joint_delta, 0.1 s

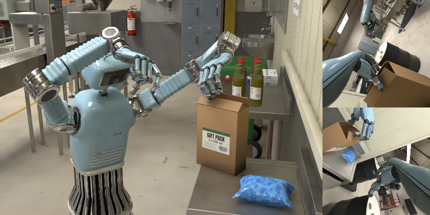R joints 142 59 -59 103 -107 99 -145, 559 -40 302, 35 -39 -85, 89 41 18, 33, tips 18 49 128, 16 128 128, 7 69 80, -10 63 72, -21 61 62. L joints -32 136 80 62 149 -70 -65, 618 206 261, 44 2 -90, -30 95 -12, 49, tips 16 -45 128, 24 -109 127, 6 -112 126, -11 -110 122, -28 -112 106. Torso joints 183. Camera 1603 -606 618, -81 49 -30, 52 85 -1

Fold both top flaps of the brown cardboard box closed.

Rt499500500i500500500m500500501r500500500l500500500 L492489502513508515497496t500499499i501502501m500504500r500501500l500501500
